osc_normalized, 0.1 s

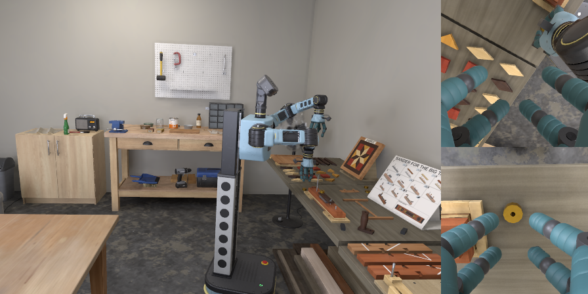R 348 163 77, 0 0 -100, -29 96 0, 26, tips 19 -21 131, 19 21 131, -19 21 131, -19 -21 131. L 394 251 347, 0 -1 -100, -69 -73 0, 48, tips 19 32 131, 19 -32 131, -19 -13 131, -19 12 131. Base. Camera 236 -1767 660, -22 95 -21, 97 23 4

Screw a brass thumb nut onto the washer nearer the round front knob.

[-0.001, -0.003, -0.068, 0.005, 0.002, 0.007, 0.53, 0.000, 0.000, 0.000, 0.000, 0.000, 0.000, 0.000, 0.000, 0.000, 0.000, 0.000, 0.000, 0.000, 0.000, 0.000, 0.000, 0.000, 0.000, 0.14, 0.000, 0.000, 0.000, 0.000, 0.000, 0.000, 0.000, 0.000, 0.000, 0.000, 0.000, 0.000, 0.000, 0.000, 0.000]
